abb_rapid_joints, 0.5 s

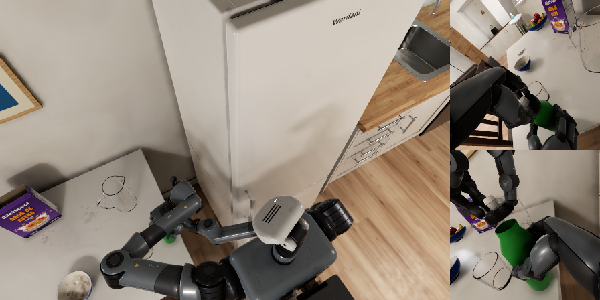R joints 22 -1 -68 66 -49 -22 148, 460 290 865, 6 89 -46, 100 -6 1, 60, tips 17 10 124, 27 86 124, 6 86 125, -16 82 121. L joints 62 70 -79 127 63 -116 164, 464 287 981, 0 10 -99, 5 -99 -10, 34, tips 17 -21 123, 26 -69 125, 6 -73 125, -14 -43 56. Torso joints 721. Camera -70 216 2217, 49 -23 -84, -47 -88 -4
T_ROB_R: MoveAbsJ [21.7,-1.2,-67.7,66.3,-49.5,-21.9,148.4], vmax, fine, tool0;
T_ROB_R: g_MoveTo 59.6;
T_ROB_R: Set_thumb [17.3,9.8,123.6];
T_ROB_R: Set_index [27.1,85.9,124.4];
T_ROB_R: Set_middle [5.6,85.8,124.7];
T_ROB_R: Set_ring [-15.7,82.1,121.3];
T_ROB_L: MoveAbsJ [61.6,69.8,-79.0,127.4,62.7,-115.6,164.0], vmax, fine, tool0;
T_ROB_L: g_MoveTo 33.8;
T_ROB_L: Set_thumb [16.8,-20.9,123.2];
T_ROB_L: Set_index [25.6,-69.5,124.7];
T_ROB_L: Set_middle [5.6,-73.0,125.4];
T_ROB_L: Set_ring [-13.6,-42.7,56.3];
Set_torso [720.6];

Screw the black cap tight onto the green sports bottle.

T_ROB_R: MoveAbsJ [21.7,-1.0,-67.9,66.8,-48.9,-22.2,148.1], vmax, fine, tool0;
T_ROB_R: g_MoveTo 44.6;
T_ROB_R: Set_thumb [21.3,43.8,116.5];
T_ROB_R: Set_index [25.1,65.9,122.4];
T_ROB_R: Set_middle [5.6,73.9,123.3];
T_ROB_R: Set_ring [-15.7,77.7,120.3];
T_ROB_L: MoveAbsJ [67.8,67.5,-89.0,126.8,61.1,-116.2,166.4], vmax, fine, tool0;
T_ROB_L: g_MoveTo 18.6;
T_ROB_L: Set_thumb [18.8,-43.9,117.2];
T_ROB_L: Set_index [24.6,-57.8,121.8];
T_ROB_L: Set_middle [5.6,-56.0,119.4];
T_ROB_L: Set_ring [-13.4,-42.1,56.8];
Set_torso [719.4];
